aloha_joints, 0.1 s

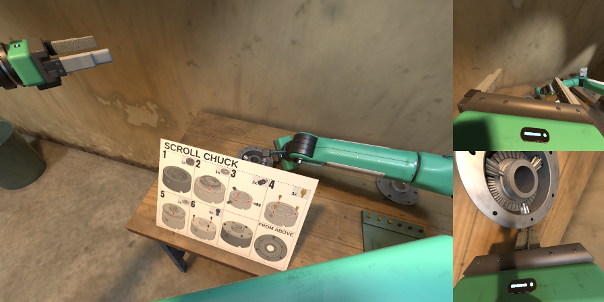R joints 49 58 -76 109 -143 55 -36, 596 -299 45, 52 8 -85, 84 11 53, 5. L joints 52 54 -30 119 -77 39 -9, 577 148 508, 43 -90 -7, -89 -44 14, 110. Torso joints 724. Base. Camera 132 -17 690, 63 -12 -77, -19 -98 0
[0.899, 0.942, -0.531, 2.081, -1.350, 0.679, -0.164, 1.00, 0.849, 1.019, -1.320, 1.896, -2.498, 0.955, -0.627, 0.04, 0.724, 0.000, 0.000, 0.000]

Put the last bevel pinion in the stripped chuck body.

[0.899, 0.942, -0.531, 2.081, -1.349, 0.680, -0.164, 1.00, 0.848, 1.019, -1.321, 1.900, -2.487, 0.946, -0.633, 0.07, 0.724, 0.000, 0.000, 0.000]
